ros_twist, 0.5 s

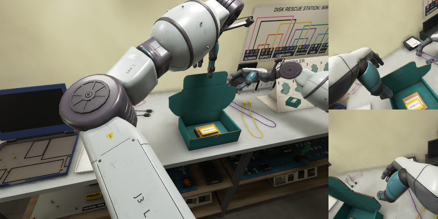R 924 -181 180, -1 81 -58, 100 1 0, 46, tips 21 25 153, 30 91 154, 6 91 155. L 864 25 324, -1 0 -100, -100 -3 1, 96, tips 21 0 153, 30 -116 155, 6 -116 154. Base. Camera 249 325 586, 80 -16 -58, -21 -98 -2

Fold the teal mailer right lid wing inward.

right_twist: {linear: {x: 0.000, y: 0.000, z: -0.001}, angular: {x: 0.00, y: 0.00, z: 0.00}}
right_gripper: {position: 0.046}
right_thumb: {thumb_x: 0.000, thumb_y: 0.000, thumb_z: 0.000}
right_index: {index_x: 0.000, index_y: 0.000, index_z: 0.000}
right_middle: {middle_x: 0.000, middle_y: 0.000, middle_z: 0.000}
left_twist: {linear: {x: 0.002, y: -0.002, z: -0.001}, angular: {x: 0.00, y: 0.00, z: 0.00}}
left_gripper: {position: 0.095}
left_thumb: {thumb_x: 0.000, thumb_y: 0.000, thumb_z: 0.000}
left_index: {index_x: 0.000, index_y: 0.000, index_z: 0.000}
left_middle: {middle_x: 0.000, middle_y: 0.000, middle_z: 0.000}
cmd_vel: {linear: {x: 0.000, y: 0.000}, angular: {z: 0.000}}
